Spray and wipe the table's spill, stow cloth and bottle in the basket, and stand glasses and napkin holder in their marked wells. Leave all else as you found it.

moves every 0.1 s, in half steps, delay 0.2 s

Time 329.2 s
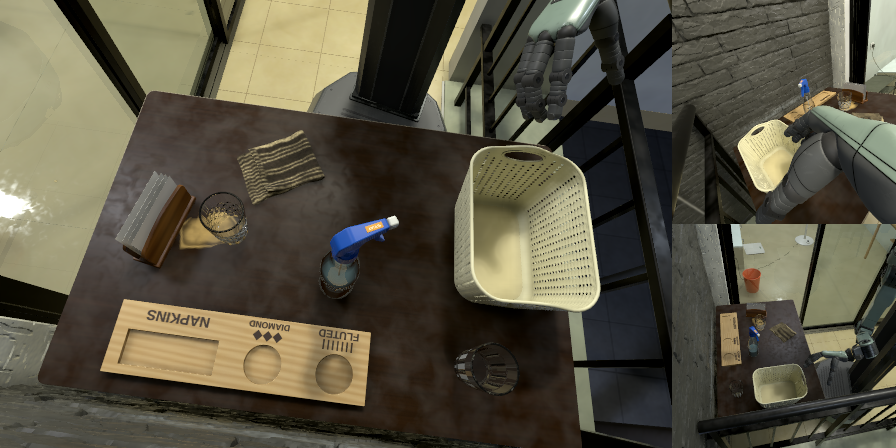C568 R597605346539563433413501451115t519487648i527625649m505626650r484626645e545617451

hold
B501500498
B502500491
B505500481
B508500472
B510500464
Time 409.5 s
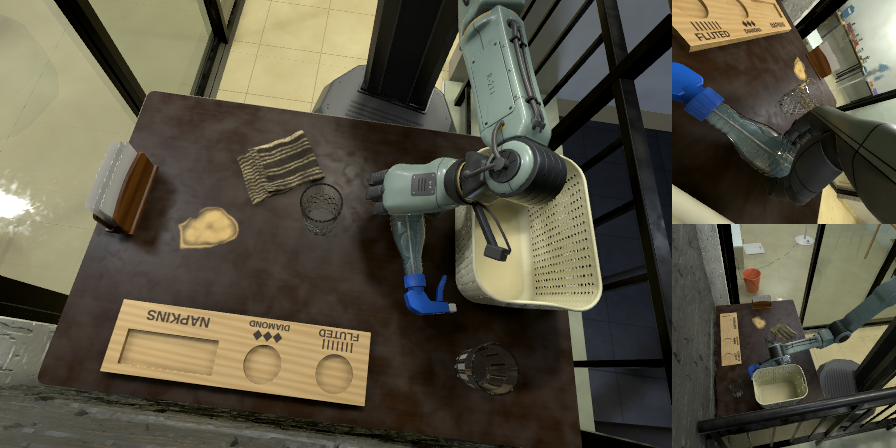C568 R539653320518595525402516512054t521523648i527594650m505597650r484601645e558588393

R488470505467508506500
R491472503465508506500
R491474501465506506500
R493476502465506506500
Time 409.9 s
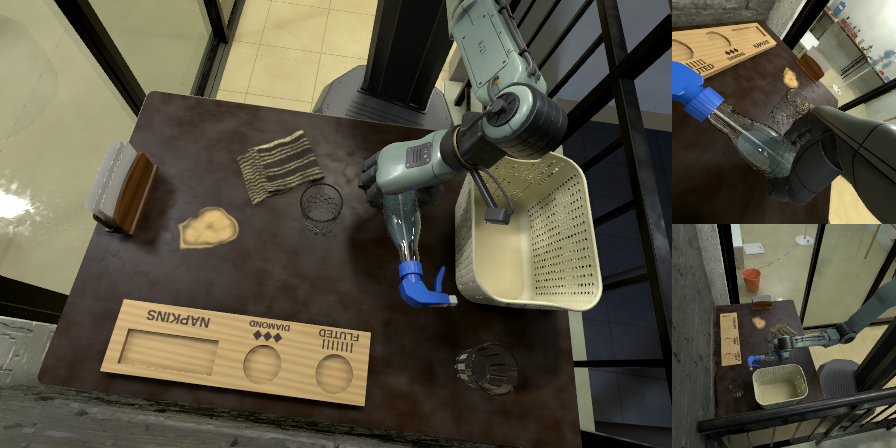C568 R536646320515599501402515513054t520523648i527594650m505597650r484601646e558597407

R495476503465508504500
R497478503465508504500
R497480503465506506500
R497480503465506506500
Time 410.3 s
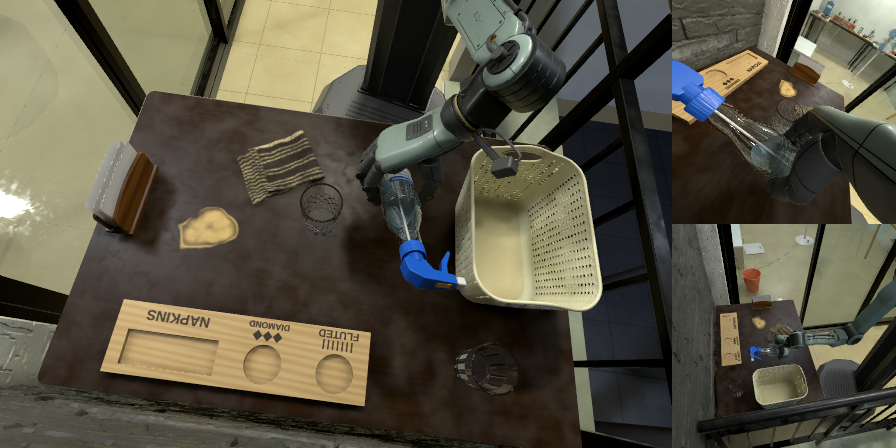C568 R535641319511597477402515514054t520523648i527594650m505598650r484601646e558602416

R497478501465508506500
R497480501465508506500
R497480501465508504500
R500478500465508504500
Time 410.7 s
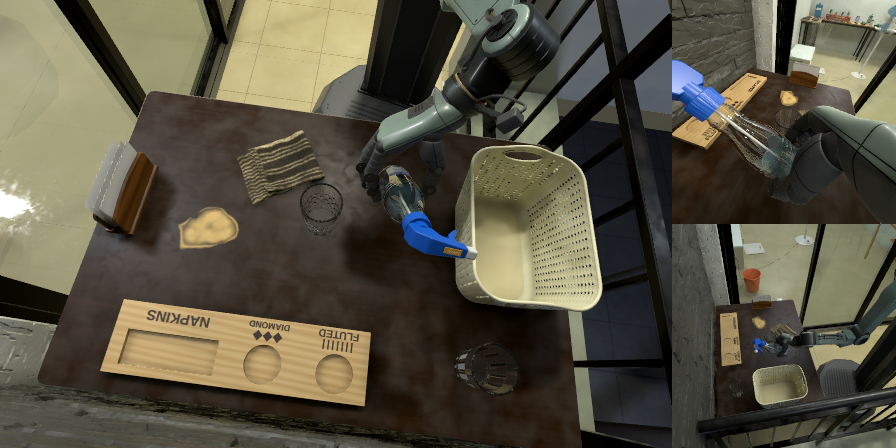C568 R533636318504586448402514515054t520523648i527594650m505598650r484601646e559607431

R500478500465506506500
R500476500465506506500
R500474500465508504500
R501472498465508504500
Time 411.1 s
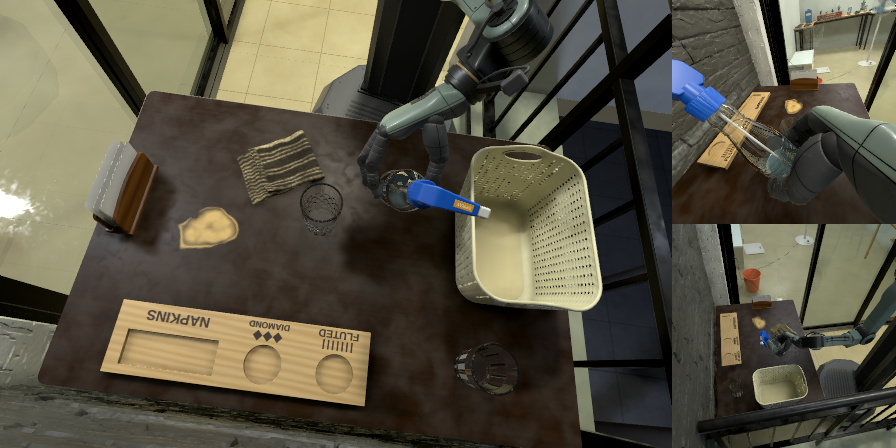C568 R533631317499571430402515516054t519523648i527593650m505598650r484601646e559608439

R499472496465508506500
R501468496465506506500
R501466496467506504500
R501468496474506502500
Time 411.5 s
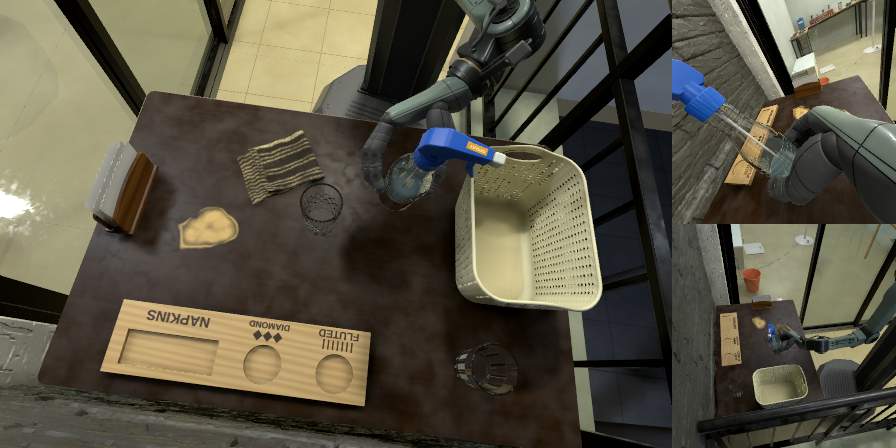C568 R533624316492550414403516518054t519523648i527593650m505598650r484601646e559609446

R502474494480504502500
R501486496m501490498r501498499
hold
hold
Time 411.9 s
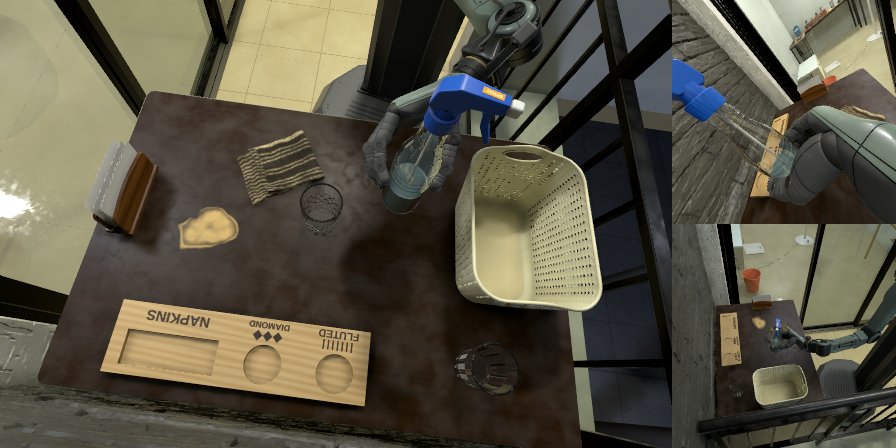C568 R533616314487530406403517518054t519522648i527593650m505598650r484601646e559609448

R499498502
hold
R500506500e500506500
R500518500e500518500
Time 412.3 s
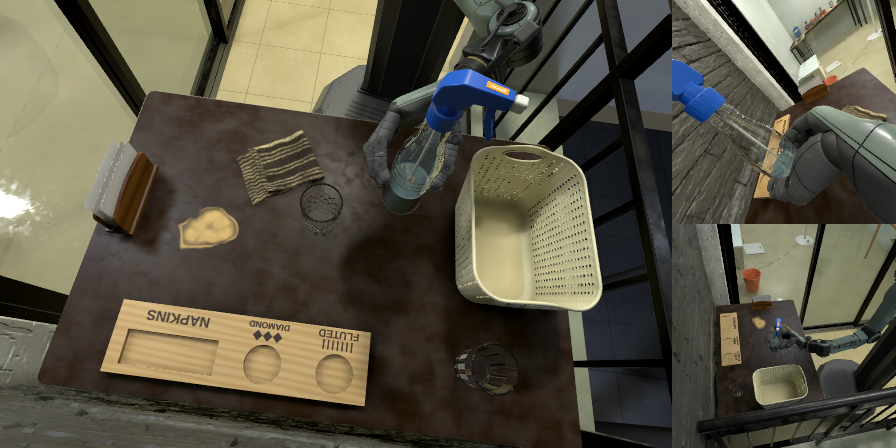C568 R533616314487530405403517518054t519522648i527593650m505597650r484601645e559609448

R500532500e499532502
R500544500e499540502
R500550500e499542502
R500544500e499542502
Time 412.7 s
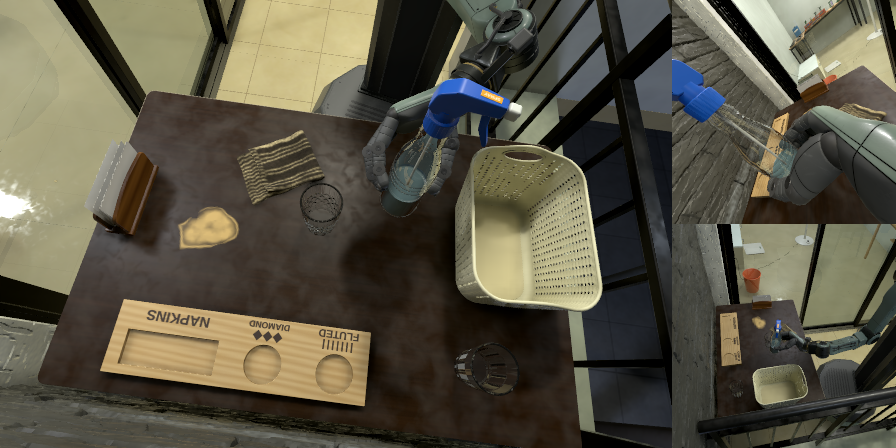C568 R533622314487530406403517518054t519522648i527593650m505597650r484601645e559615448

R499542502e499542502
R499540502e499542502
R500540500e500542500
R500540500t501520496i499489499e500542500
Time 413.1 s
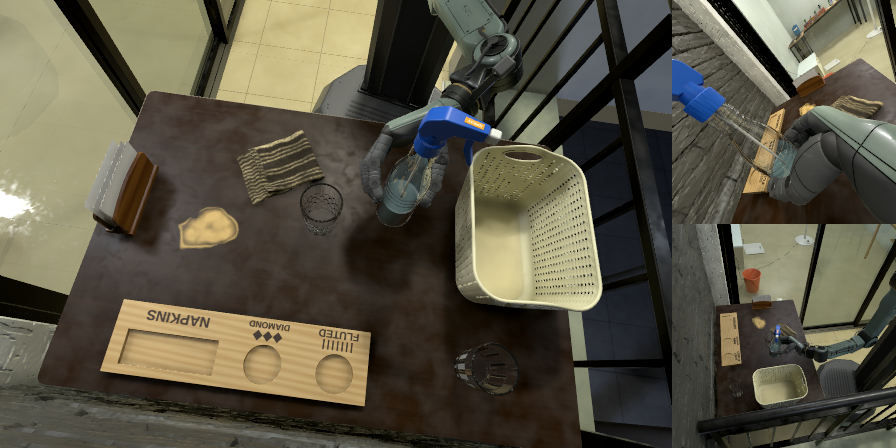C568 R533632314487530405403517518054t519522648i527593650m505597650r484601645e559625449

R502540501e500542500
R502540501e499542502
R500534500e500540500
R500526500e500540500
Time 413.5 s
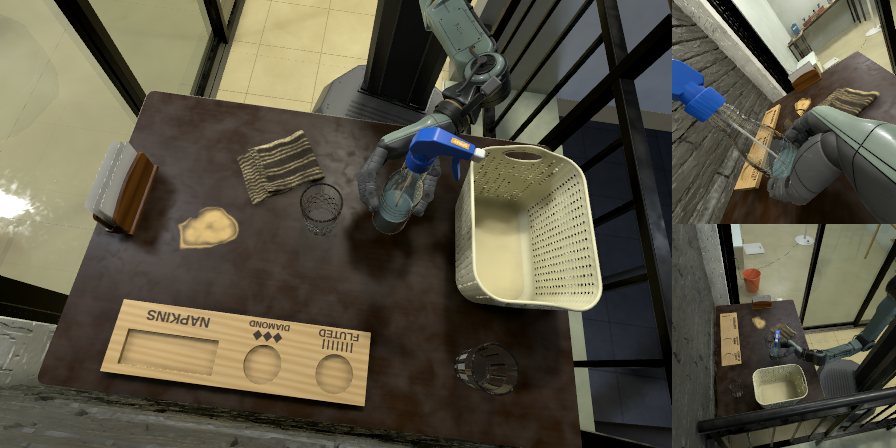C568 R533642314487530405403517518054t519522648i527593650m505597650r484601645e559634449

Re500524500
R500500500
hold
R499502502
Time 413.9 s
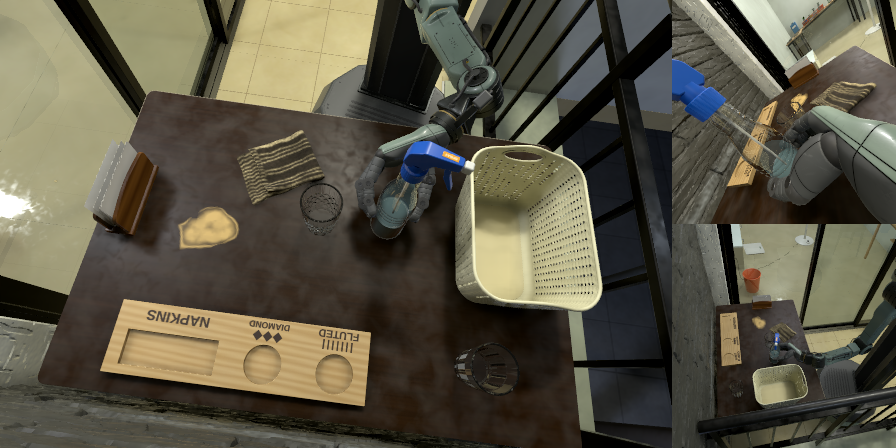C568 R533646314487530405403517518054t519522648i527594650m505597650r484601645e559639448

hold
hold
R500512500
R499528502503500499500
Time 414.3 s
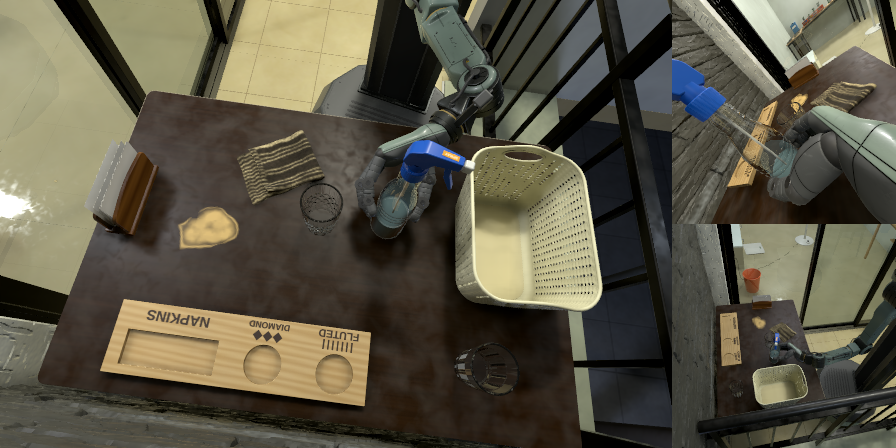C568 R533646314487530406403517518054t519522648i527594650m505597650r484601645e559639448

R499532502503500497500t502520497r499498500
R500526500t502517497i500490499m500491498
R500514500t501507499i500496499m500496499r500499500
Rt499500500i500501500m500501500r501501500
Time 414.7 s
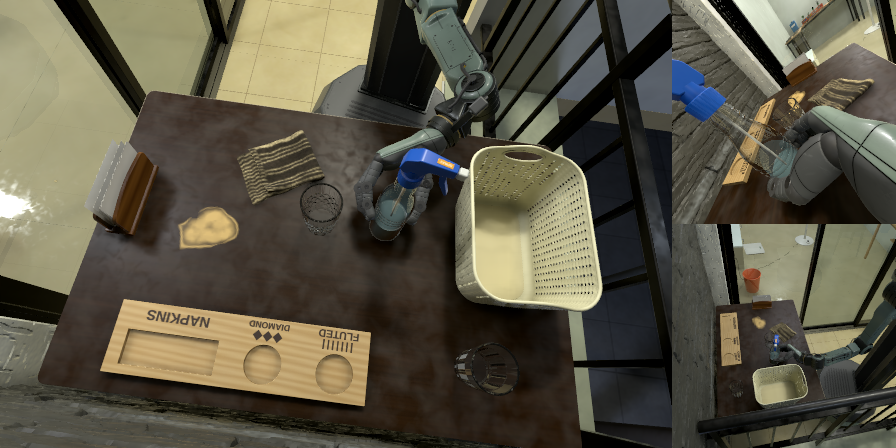C568 R533652314488532406403518518054t520522648i527593650m505597650r484601645e559639449

Rt499500500
Rt499500500i500501500m500501500r500502500
Ri500501500m500501500r500502500
Rt499499500i500502500m500503500r500503500
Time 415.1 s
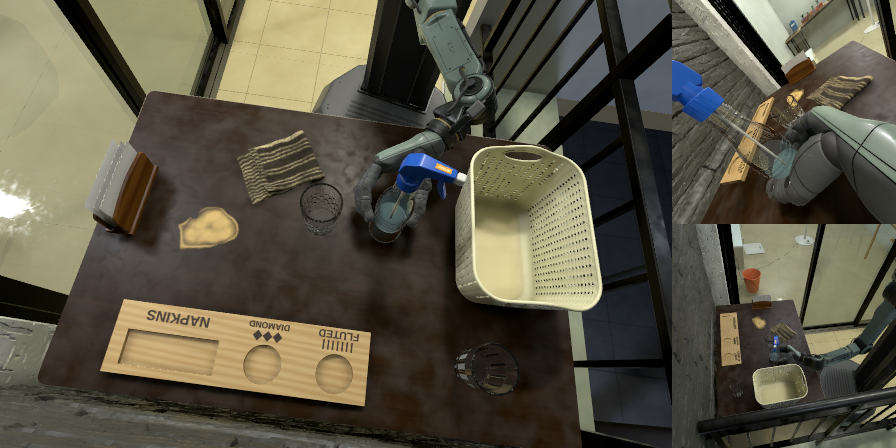C568 R533653314488531406403518518058t520520649i527595650m505598650r485602645e559639449

Rt499494500i500506500m500507500r500506500
Rt499488500i500509500m500509500r500508500
Rt500486500i500510500m500510500r499510501
R500500500i500507500
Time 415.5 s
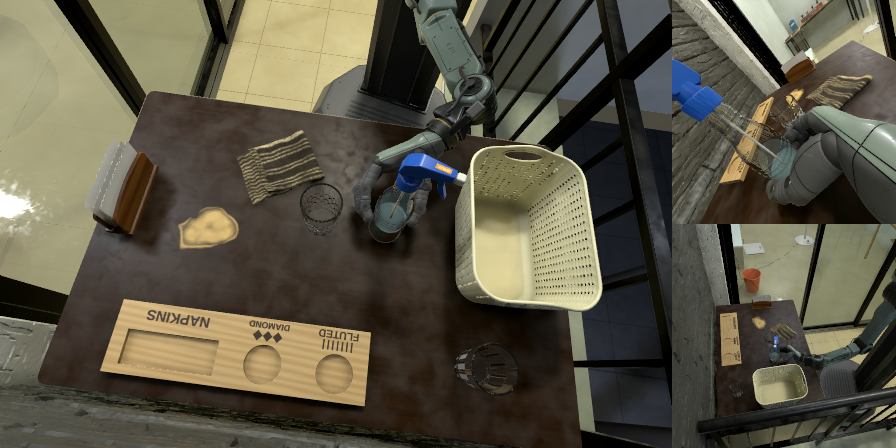C568 R533653315488532406403518519063t519518649i527597650m505602650r485605645e559639449

Ri500504500m500502500r500503500
Rm500499500r500499500
Rm500498500r500498500
Rm500498500r500498500
